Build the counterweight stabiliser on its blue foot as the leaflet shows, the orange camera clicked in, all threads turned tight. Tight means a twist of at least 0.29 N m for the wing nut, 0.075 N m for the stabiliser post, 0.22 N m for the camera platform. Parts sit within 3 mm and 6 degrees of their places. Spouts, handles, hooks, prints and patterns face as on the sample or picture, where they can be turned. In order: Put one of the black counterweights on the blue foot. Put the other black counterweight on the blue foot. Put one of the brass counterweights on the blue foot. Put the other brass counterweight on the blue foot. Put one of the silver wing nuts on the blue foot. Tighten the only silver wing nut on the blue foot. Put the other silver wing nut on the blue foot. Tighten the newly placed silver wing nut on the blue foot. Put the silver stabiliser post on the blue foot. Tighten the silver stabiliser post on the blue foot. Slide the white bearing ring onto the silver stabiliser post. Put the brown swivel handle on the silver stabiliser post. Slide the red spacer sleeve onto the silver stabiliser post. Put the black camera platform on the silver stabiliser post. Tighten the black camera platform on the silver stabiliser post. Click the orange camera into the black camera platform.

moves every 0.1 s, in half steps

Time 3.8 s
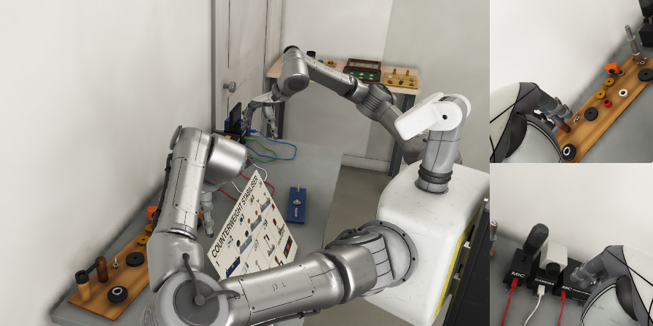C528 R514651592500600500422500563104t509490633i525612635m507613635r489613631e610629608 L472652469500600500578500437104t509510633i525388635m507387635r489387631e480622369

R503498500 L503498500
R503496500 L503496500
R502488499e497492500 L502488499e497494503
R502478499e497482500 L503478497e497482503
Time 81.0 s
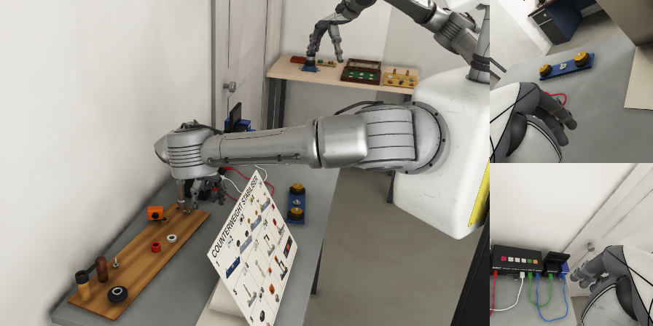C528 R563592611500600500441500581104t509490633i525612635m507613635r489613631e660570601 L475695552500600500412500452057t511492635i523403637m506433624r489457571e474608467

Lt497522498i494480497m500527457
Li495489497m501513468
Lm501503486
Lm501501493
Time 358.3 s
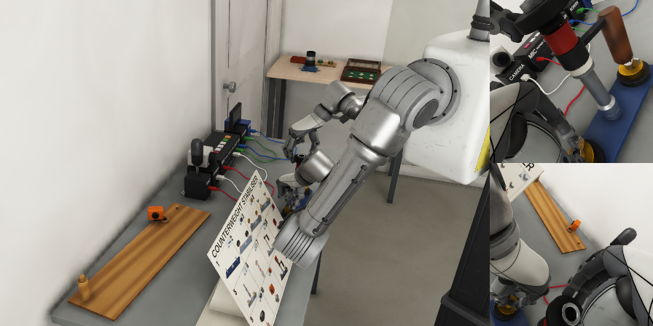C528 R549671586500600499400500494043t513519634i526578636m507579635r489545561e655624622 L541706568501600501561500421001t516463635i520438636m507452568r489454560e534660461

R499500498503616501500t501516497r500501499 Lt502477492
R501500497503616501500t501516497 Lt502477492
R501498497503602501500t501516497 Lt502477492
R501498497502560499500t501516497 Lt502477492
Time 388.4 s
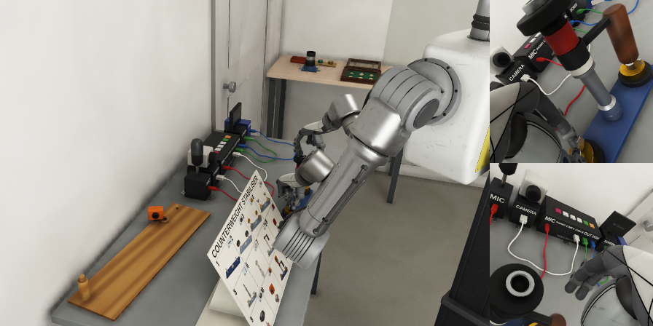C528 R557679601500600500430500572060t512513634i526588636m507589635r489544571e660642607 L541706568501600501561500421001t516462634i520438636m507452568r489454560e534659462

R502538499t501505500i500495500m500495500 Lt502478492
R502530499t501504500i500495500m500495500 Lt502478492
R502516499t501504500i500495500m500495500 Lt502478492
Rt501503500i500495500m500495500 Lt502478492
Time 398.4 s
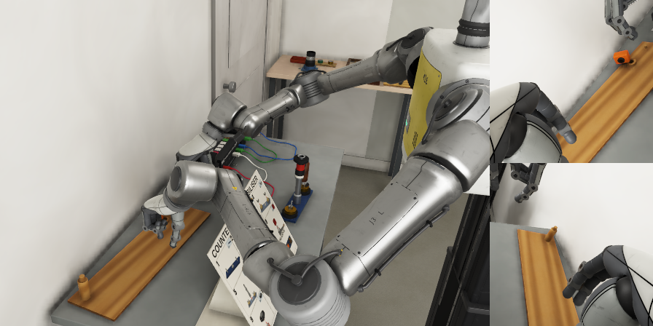C528 R467666529500600500410500457044t514521634i526580635m507581635r489544571e554617601 L456666470500600499577500436016t515472635i517427636m507453580r489456571e527624382

R477522525500510500500t499494500i500506500m500506500
R460532542500516500500t499491500i500509500m500509500
R447534555500520500500t498490500i500510500m500509500
R439534562499522502500
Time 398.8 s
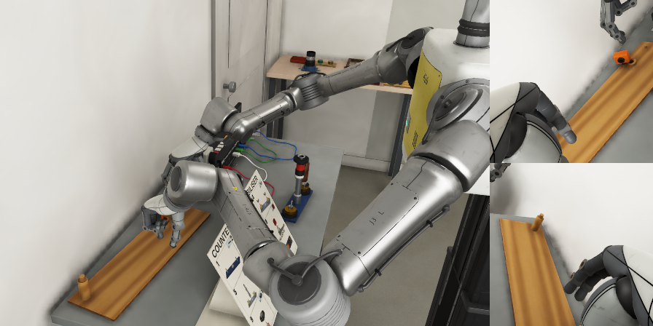C528 R459672537501600500406501466062t512512634i526590635m507590636r489544571e554619599 L456666470500600499577500436016t515472635i517427636m507453580r489456571e527624382

R437530565500522503500i500503500
R438534563502520501500
R439540559502518501500
R444552553502514501500
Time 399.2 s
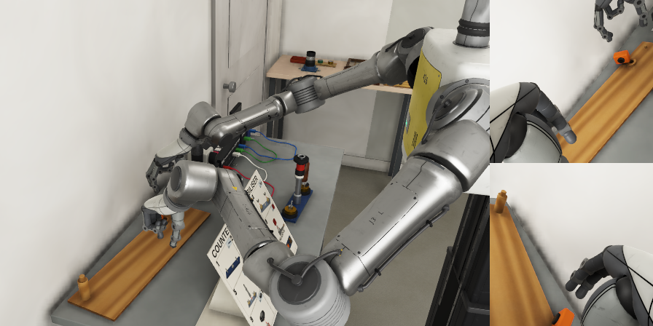C528 R445680550501600500402501480068t512508634i526593635m507593636r489544571e550620594 L456666470500600499577500436016t515472635i517427636m507453580r489456571e527624382

R451560548500512503500
R458562538500510503500
R468558530500508503500
R478544521502506501500
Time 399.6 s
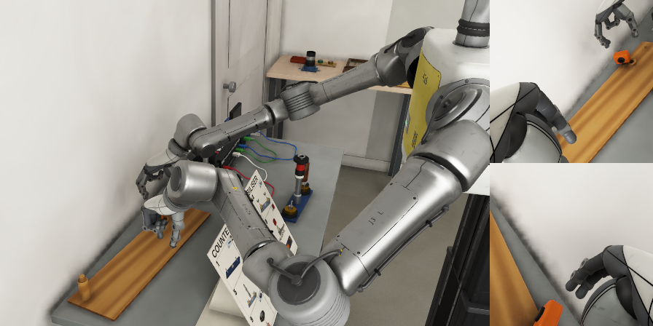C528 R436692558501600499401501487068t512508634i526593635m507593636r489544571e545622584 L456666470500600499577500436016t515472635i517427636m507453580r489456571e527624382

R487528513
R495512506
hold
hold
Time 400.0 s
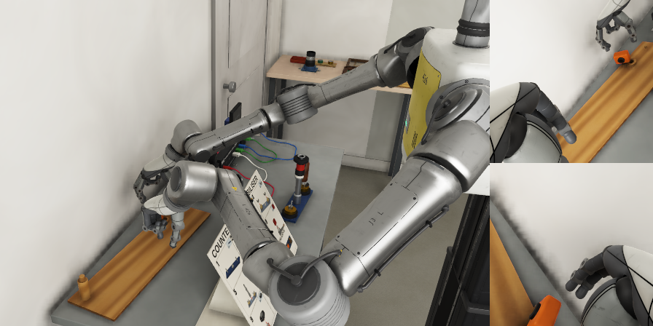C528 R434697560501600500401501488068t512508634i526593635m507593636r489544571e543623580 L456666470500600499577500436016t515472635i517427636m507453580r489456571e527624382

hold
hold
hold
R504496498
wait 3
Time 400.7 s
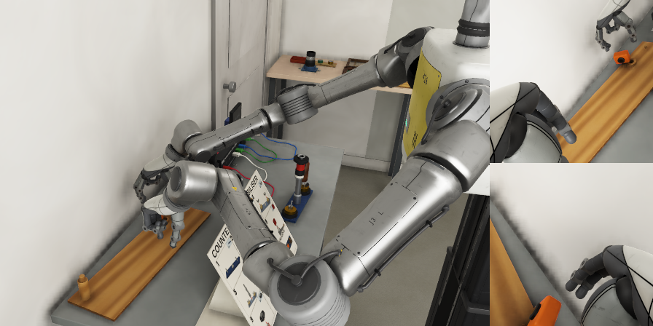C528 R434696560500600500401500488068t512508634i526593635m507593636r489544571e543623580 L456666470500600499577500436016t515472635i517427636m507453580r489456571e527624382

R500508487500502503500t500502500i500497500m500496500
R495520478500504503500t501503500i500495500m500495500
R498534477500504500500t501504500i500495500m500495500
R500538490i500495500m500495500
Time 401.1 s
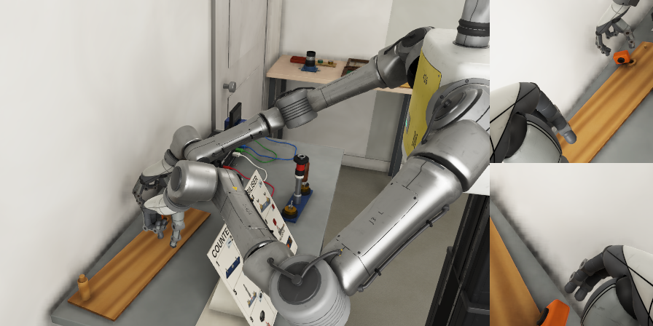C528 R432701557500600500400500490061t512511634i526588635m507588636r489544571e542625575 L456666470500600499577500436016t515472635i517427636m507453580r489456571e527624382

R504532495t501503500i500495500m500495500
R503520500t501503500i500495500m500495500
R504508501t501504500i500495500m500494500
Rt501504500i500495500m500495500
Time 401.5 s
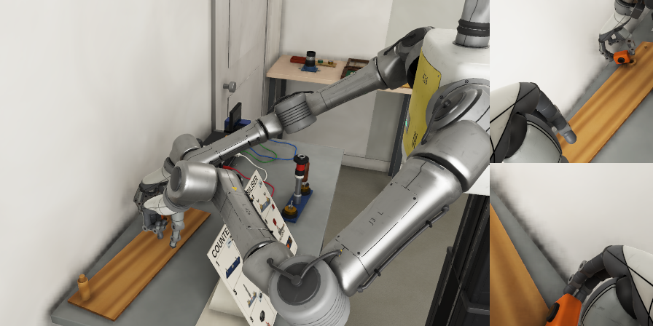C528 R432706557500600500400500491051t513515634i526582636m507582636r489544571e540626570 L456666470500600499577500436016t515472635i517427636m507453580r489456571e527624382

Rt501504500i500495500m500494500
Rt501505500i500495500m500498500
Rt500500499i500495500m500500499
Rt501507499m500495498
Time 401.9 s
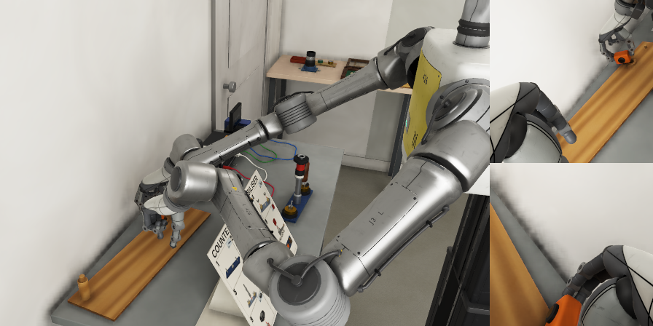C528 R432706556500600500400500491046t513516634i526578636m507579636r489544571e540626570 L456666470500600499577500436016t515472635i517427636m507453580r489456571e527624382

Rt502524495i499489497m499487496r500500498
Rt504540489i498483495m499481494r500500497
Rt505544486i497480494m499480493r500500497
Rt505544486i497479494m499479492r500500497
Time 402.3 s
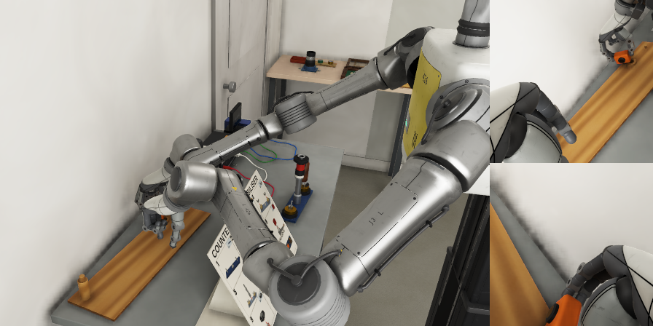C528 R432706556500600500400500491042t513518634i526576635m507577635r489544568e540626570 L456666470500600499577500436016t515472635i517427636m507453580r489456571e527624382

Rt504544486r500500497
Rt504543486r500500497
Rt504543485r500501497
Rt504544485r500501497
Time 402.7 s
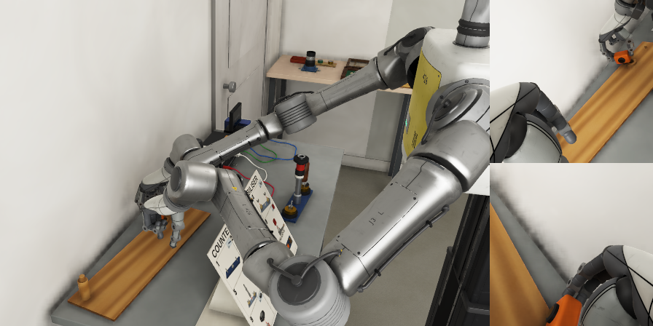C528 R432706556500600500400500491042t513518634i525576635m506577635r489544564e540626570 L456666470500600499577500436016t515472635i517427636m507453580r489456571e527624382

Rt504543486r500501497
Rt504543486
R506496499t504543486r500501498
Rt504543485
Rt504543485r500502499
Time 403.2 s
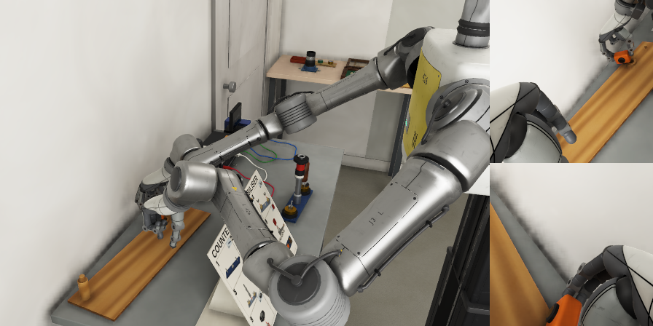C528 R432706556500600500400500491042t513519634i525577635m506577635r489547560e541626570 L456666470500600499577500436016t515472635i517427636m507453580r489456571e527624382

Rt504543486
R506496499t504543486i498478493
Rt503543486
R504484501t503543486
R504460501t503543486e499486523
R513442503502496501500t503543486e509482552
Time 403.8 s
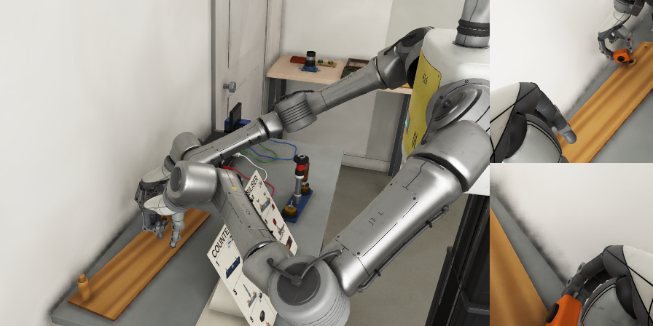C528 R432703556500600500400500491042t513518634i526576635m506577635r489547560e541625573 L456666470500600499577500436016t515472635i517427636m507453580r489456571e527624382

R532436505500488500500t503543486e520482570
R549432509500480500500t503543486e531478585
R564420513498472499500t503543486e539468594
R574416517498468499500t503543486e544456598
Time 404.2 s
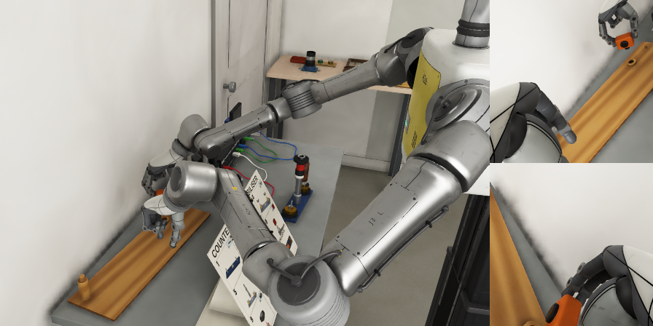C528 R441689558499600501402499478042t513518634i526576635m506577635r489547560e549621592 L456666470500600499577500436016t515472635i517427636m507453580r489456571e527624382

R579414521498466499500t503543486
R583420524500466497500t503543486
R586426531500466497500t503543486
R587432535498466496500t503543486
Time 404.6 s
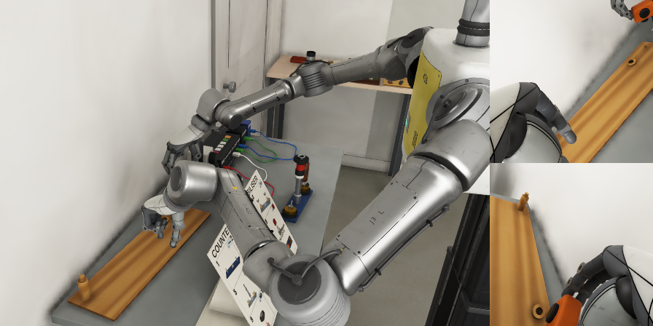C528 R457672563498600501410499456042t513518634i526576635m506577635r489547560e560610611 L456666470500600499577499436016t515472635i517427636m507453580r489456571e527624382

R592438539497466497500t503543486
R595444542498468499500t503543486
R595450544500470497500t502543486
R597456546500470497500t502543486
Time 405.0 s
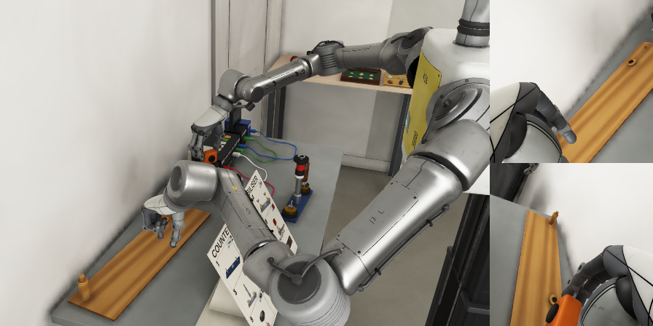C528 R473662570498600501421499439042t513518634i526576635m506577635r489547560e574597626 L456666470500600499577499436016t515472635i517427636m507453580r489456571e527624382

R600464545500470497500t502543486
R603472545500472497500t502543486
R604478546500474497500t502543486
R607484543500476497500t502543486
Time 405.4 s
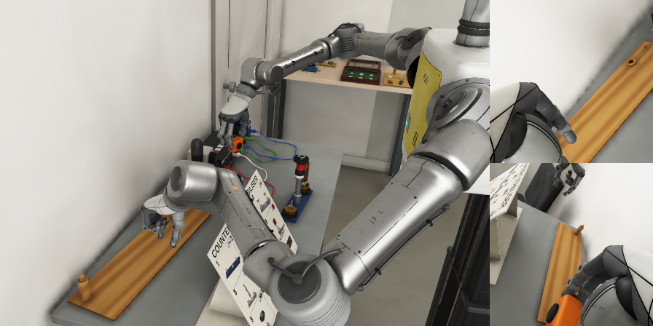C528 R497655581498600501437500422042t513518634i526576635m506577635r489547560e591585635 L456666470500600499577499436016t515472635i517427636m507453580r489456571e527624382

R607488536498476499500t502543486
R610494530498478499500t502543486e568444514
R612500524500480497500t502543486
R614506516500482497500t502543486
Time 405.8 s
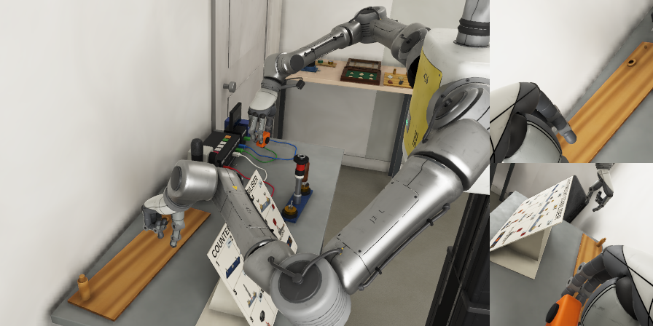C528 R519654588498600501450500413042t513518634i526576635m506577635r489547560e607572638 L456666470500600499577499436016t515472635i517427636m507453580r489456571e527624382

R616510504500484497500t502543486
R607510492500486497500t502543486
R596512483500490497500t502543486
R575512481498492499500t502543486
